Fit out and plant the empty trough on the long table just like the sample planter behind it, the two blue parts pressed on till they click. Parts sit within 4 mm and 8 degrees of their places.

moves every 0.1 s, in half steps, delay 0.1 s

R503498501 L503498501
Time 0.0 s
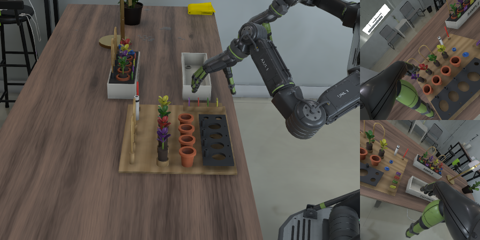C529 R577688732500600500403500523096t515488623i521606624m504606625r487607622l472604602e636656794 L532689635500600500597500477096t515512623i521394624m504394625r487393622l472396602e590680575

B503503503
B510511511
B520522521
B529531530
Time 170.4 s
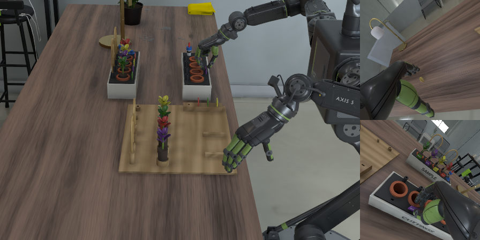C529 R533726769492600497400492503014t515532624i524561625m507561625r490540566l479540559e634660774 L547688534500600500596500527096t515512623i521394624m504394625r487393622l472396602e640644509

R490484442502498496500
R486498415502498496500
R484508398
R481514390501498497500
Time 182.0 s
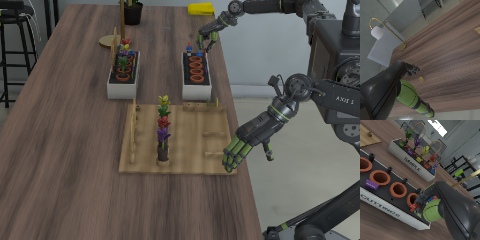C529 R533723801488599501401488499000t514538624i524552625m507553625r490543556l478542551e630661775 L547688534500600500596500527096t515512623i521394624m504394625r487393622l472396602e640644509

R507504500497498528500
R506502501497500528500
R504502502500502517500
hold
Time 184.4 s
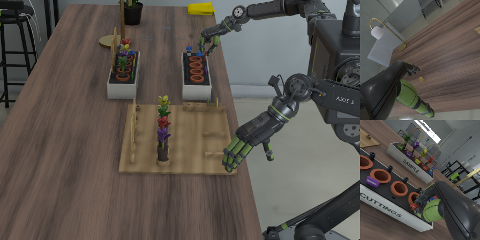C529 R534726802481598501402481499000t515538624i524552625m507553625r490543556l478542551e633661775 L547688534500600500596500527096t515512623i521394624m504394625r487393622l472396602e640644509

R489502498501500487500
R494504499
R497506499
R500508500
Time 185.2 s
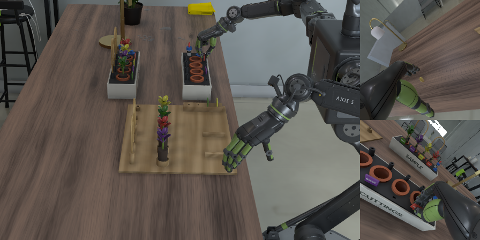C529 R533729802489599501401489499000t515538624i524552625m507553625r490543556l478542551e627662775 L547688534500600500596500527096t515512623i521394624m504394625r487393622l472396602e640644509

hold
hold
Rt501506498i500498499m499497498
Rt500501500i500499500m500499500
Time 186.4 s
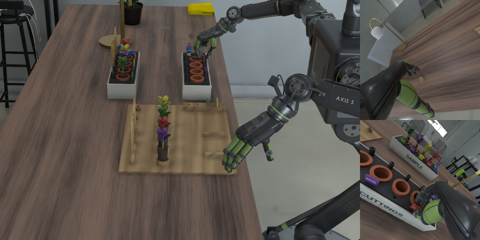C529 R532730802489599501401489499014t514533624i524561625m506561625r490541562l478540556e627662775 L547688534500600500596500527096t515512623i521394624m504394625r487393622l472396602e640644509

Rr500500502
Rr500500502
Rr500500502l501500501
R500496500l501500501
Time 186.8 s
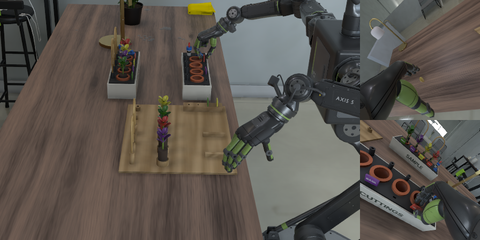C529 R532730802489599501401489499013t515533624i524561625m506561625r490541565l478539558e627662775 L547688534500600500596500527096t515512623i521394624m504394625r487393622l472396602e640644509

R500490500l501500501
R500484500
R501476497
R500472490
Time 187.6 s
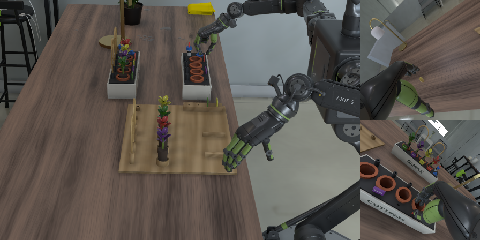C529 R533723794491600501400491500013t514533624i524561625m506561625r490541566l479539559e631661775 L547688534500600500596500527096t515512623i521394624m504394625r487393622l472396602e640644509

R502500390499500496500
R502504390
R500504389499500496500
R500506389
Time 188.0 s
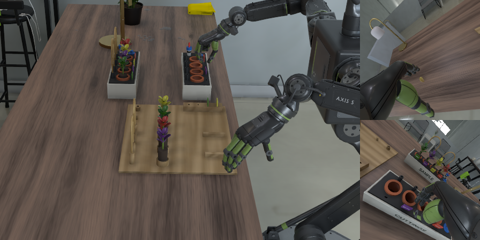C529 R533723767494600501400494499013t514533624i524561625m506561625r490541566l479539559e634659774 L547688534500600500596500527096t515512623i521394624m504394625r487393622l472396602e640644509

R501504391499500496500
R502504392
R501504391498500497500
R501506391497500495500
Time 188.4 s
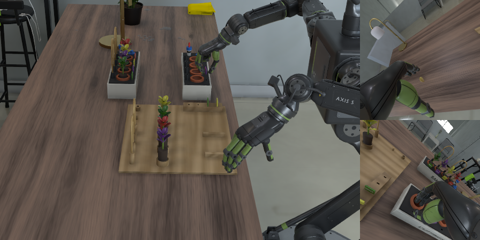C529 R533724743496600501400496499013t514533624i524561625m506561625r490541566l479539559e627661775 L547688534500600500596500527096t515512623i521394624m504394625r487393622l472396602e640644509

R501508391499502496500
R500516396499502496500
R500526408499500496500e430518489
R502532431e441514487
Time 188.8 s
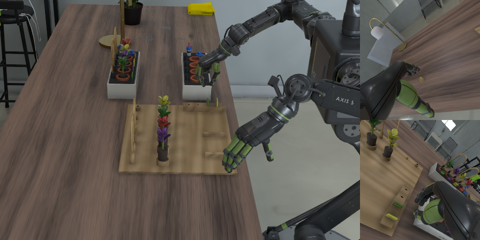C529 R533727723499600500400499500013t514533624i524561625m506561625r490541566l479539559e617664774 L547688534500600500596500527096t515512623i521394624m504394625r487393622l472396602e640644509

R500532464
R501524487499500498500
R502510499
hold
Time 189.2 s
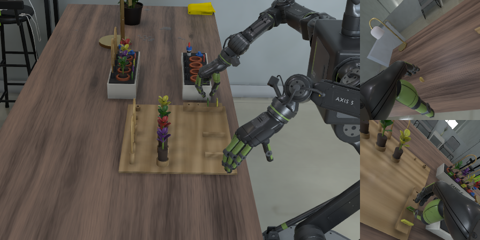C529 R533733716500600500400500500013t514533624i524561625m506561625r490541566l479539559e608667772 L546688534500600500596500527096t515512623i521394624m504394625r487393622l472396602e640644509

hold
hold
hold
hold
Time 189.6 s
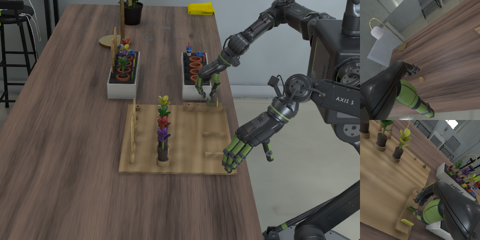C529 R533733716500600500400500500013t514533624i524561625m506561625r490541566l479539559e608667772 L547688534500600500596500527096t515512623i521394624m504394625r487393622l472396602e640644509

hold
R501500502
hold
hold
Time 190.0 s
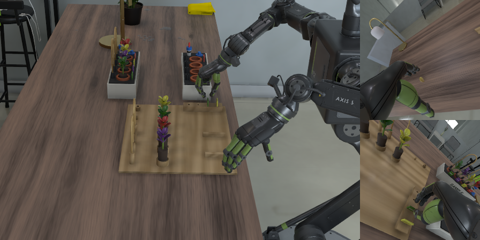C529 R533733716500600500400500500013t514533624i524561625m506561625r490541566l479539559e608667772 L547688534500600500596500527096t515512623i521394624m504394625r487393622l472396602e640644509

hold
R500512500
R500524500
R500528500500498500500
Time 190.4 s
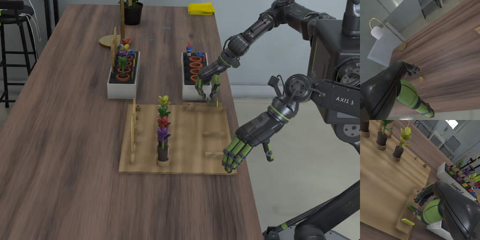C529 R533735716500600500400500500013t514533624i524561625m506561625r490541566l479539559e608667772 L547688534500600500596500527096t515512623i521394624m504394625r487393622l472396602e640644509

R501526502
R501516502
hold
hold
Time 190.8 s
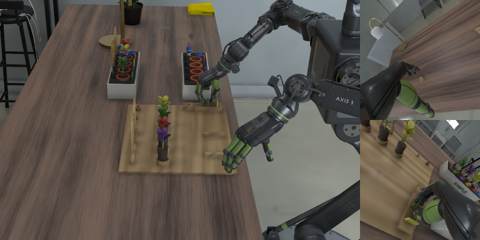C529 R533739716500600500400500499013t514533624i524561625m506561625r490541566l479539559e607668772 L547688534500600500596500527096t515512623i521394624m504394625r487393622l472396602e640644509

Rt501504500i500495500m500495500
hold
Rt500504500i500495500m500495500
Rt500503500i500494500m500495500
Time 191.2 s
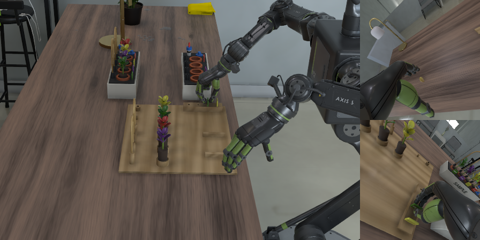C529 R533739716500600500400500499006t515536624i524557625m506557625r490541566l479539559e607668772 L547688534500600500596500527096t515512623i521394624m504394625r487393622l472396602e640644509

Rt500503500i500495500m500495500
Ri499495500m500495500
Rt500504499i499499499m500499499
Rt501509497i498497498m499498498r500500498l500500498
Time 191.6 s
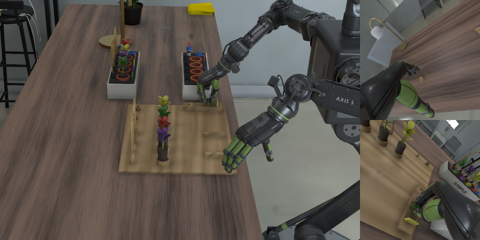C529 R533739716500600500400500499001t515537625i524553626m507553626r490541566l479539559e607668772 L547688534500600500596500527096t515512623i521394624m504394625r487393622l472396602e640644509

Rt501512496i498496497m499496497r500500497
Ri499498498l501500497
Rt502513496i499494497m500493497r500500497
Rr500500497l501501498
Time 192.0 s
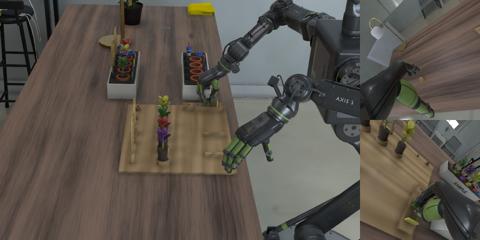C529 R533739716500600500400500499000t515539624i523554626m506554625r490541563l479539557e607668772 L546688534500600500596500527096t515512623i521394624m504394625r487393622l472396602e640644509

Rl500500498
R500498500t501511496r500500497l500500498
R500490500
R500480500r500501497l500501498
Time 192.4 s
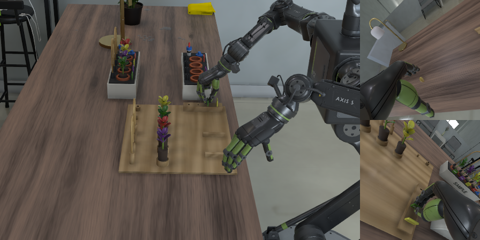C529 R533739716500600500400500499000t515539624i524553626m507553626r490540559l479540554e607668772 L546688534500600500596500527096t515512623i521394624m504394625r487393622l472396602e640644509

R500470500
R501462502
R502450511500500507500r500501498l500501498
R504444524500500514500
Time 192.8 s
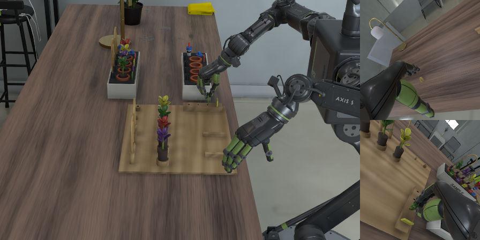C529 R533732716499600500400499499000t515539624i524553626m507553626r490541558l478541552e609667772 L546688534500600500596500527096t515512623i521394624m504394625r487393622l472396602e640644509

R503448554500500517500
R506460583500500517500
R506474602500500517500
R506486605500500514500
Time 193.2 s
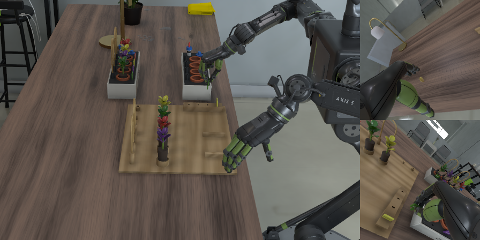C529 R534722730487599500401487499000t515539624i524553626m507553626r490542556l478541551e623662775 L547688534500600500596500527096t515512623i521394624m504394625r487393622l472396602e640644509

R504496599499500513500e569486499
R503502587499500513500e555494496
R502508559499500513500e534496496
R501512533501500509500
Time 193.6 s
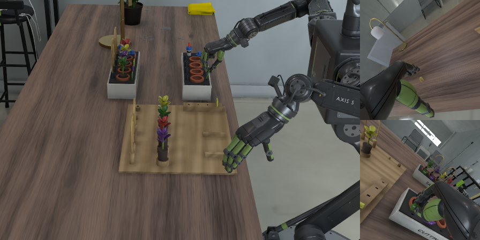C529 R535722750477597500403477499000t515539624i524553626m507553626r490542556l478541551e638659774 L547688534500600500596500527096t515512623i521394624m504394625r487393622l472396602e640644509

R501510512
R499502503
hold
hold
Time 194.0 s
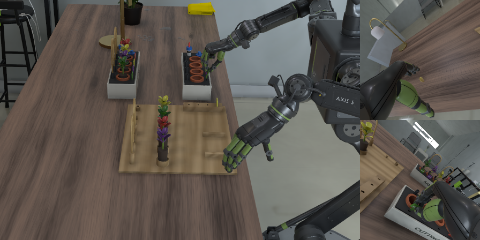C529 R535723753474597500403474499000t515539624i524553626m507553626r490542556l478541551e640658774 L547688534500600500596500527096t515512623i521394624m504394625r487393622l472396602e640644509

hold
hold
hold
hold
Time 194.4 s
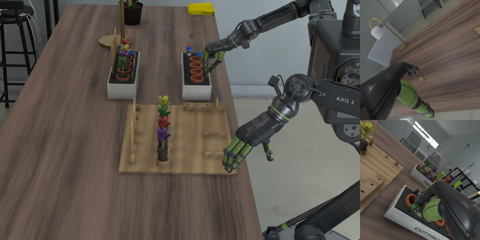C529 R535723753474597500403474499000t515539624i524553626m507553626r490542556l478541551e640658774 L547688534500600500596500527096t515512623i521394624m504394625r487393622l472396602e640644509

hold
R499500498
hold
hold
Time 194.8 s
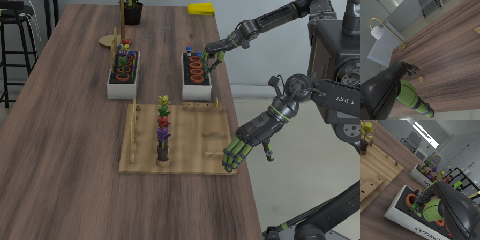C529 R535723752474597500403474499000t515539624i524553626m507553626r490542556l478541551e640658774 L547688534500600500596500527096t515512623i521394624m504394625r487393622l472396602e640644509

hold
R499502498
R498506497504502499500
R498508497506504498500
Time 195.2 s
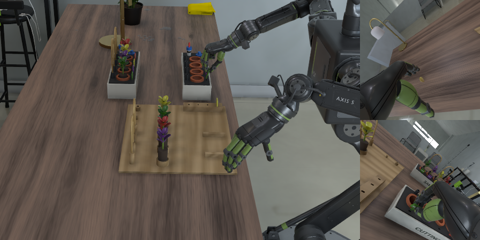C529 R535724752474597502403474499000t515539624i524553626m507553626r490542556l478541551e640659774 L547688534500600500596500527096t515512623i521394624m504394625r487393622l472396602e640644509

R498506497
R501504497
R504502499
R507502500
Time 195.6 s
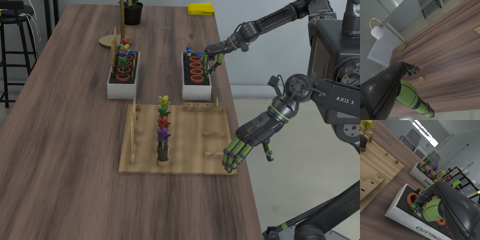C529 R535725752475597503403475500000t515539624i524553626m507553626r490542556l478541551e639659774 L547688534500600500596500527096t515512623i521394624m504394625r487393622l472396602e640644509

R507500500
hold
R501500502501500494500
R497500502501500487500
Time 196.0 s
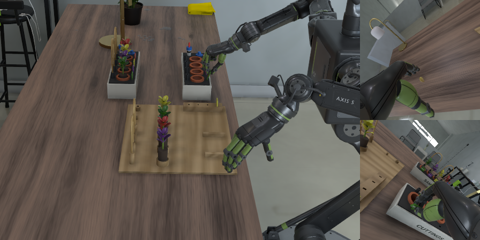C529 R537725752475597503403475500000t515539624i524553626m507553626r490542556l478541551e640659774 L547688534500600500596500527096t515512623i521394624m504394625r487393622l472396602e640644509

R490502500500500483500
R486502497501500480500
R486502500501500480500
R486502500500500483500
